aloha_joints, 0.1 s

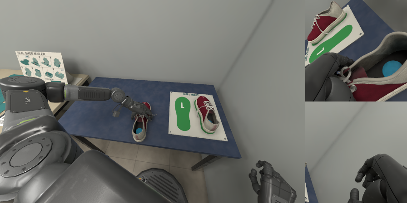R joints -42 12 8 138 -94 -4 108, 333 -265 133, 84 -1 -54, 54 1 84, 5, tips 18 32 107, 18 61 108, 6 43 74, -10 40 66, -21 39 59. L joints 84 80 -110 115 104 -34 -46, 350 282 46, 0 -1 -100, -41 91 -1, 96, tips 15 12 123, 21 -106 124, 4 -106 126, -12 -107 121, -27 -101 104. Torso joints 276. Base. Head 29 46. Camera 86 40 604, 57 33 -75, 48 -88 -2
[1.462, 1.388, -1.922, 2.015, 1.809, -0.589, -0.798, 1.00, 0.015, 0.012, 0.123, 0.021, -0.106, 0.124, 0.004, -0.106, 0.126, -0.012, -0.107, 0.121, -0.027, -0.101, 0.104, -0.739, 0.214, 0.141, 2.406, -1.644, -0.071, 1.883, 0.05, 0.018, 0.032, 0.107, 0.018, 0.061, 0.108, 0.006, 0.043, 0.074, -0.010, 0.040, 0.066, -0.021, 0.039, 0.059, 0.276, 0.000, 0.000, 0.000, 0.498, 0.800]

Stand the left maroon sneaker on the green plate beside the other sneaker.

[1.494, 1.371, -1.991, 1.999, 1.822, -0.550, -0.820, 1.00, 0.015, 0.012, 0.123, 0.021, -0.107, 0.124, 0.005, -0.107, 0.125, -0.012, -0.108, 0.121, -0.028, -0.104, 0.102, -0.740, 0.220, 0.138, 2.404, -1.649, -0.078, 1.890, 0.05, 0.018, 0.032, 0.107, 0.018, 0.061, 0.107, 0.006, 0.043, 0.074, -0.010, 0.040, 0.066, -0.021, 0.039, 0.060, 0.276, 0.000, 0.000, -0.001, 0.497, 0.800]
